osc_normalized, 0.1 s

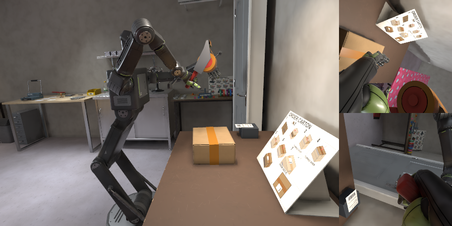R 457 31 371, 79 18 -58, -27 96 -7, 62, tips 15 -36 106, 20 42 65, 5 40 65, -12 31 61, -22 28 59. L 538 138 506, -19 -96 22, -49 28 82, 96, tips 16 31 111, 21 -126 109, 4 -128 109, -12 -127 107, -30 -123 86. Base. Camera 521 -1235 528, -20 95 -23, 98 19 -7

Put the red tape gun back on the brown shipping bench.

[0.000, 0.000, 0.000, 0.000, 0.000, 0.000, -0.33, 0.000, 0.000, 0.000, 0.000, 0.000, 0.000, 0.000, 0.000, 0.000, 0.000, 0.000, 0.000, 0.000, 0.000, 0.000, -0.023, -0.110, 0.021, -0.007, -0.001, -0.008, -1.00, 0.002, -0.011, 0.006, 0.000, 0.000, 0.000, 0.000, 0.000, 0.000, 0.000, 0.000, 0.000, 0.000, 0.000, 0.000, 0.000, 0.000, 0.000]
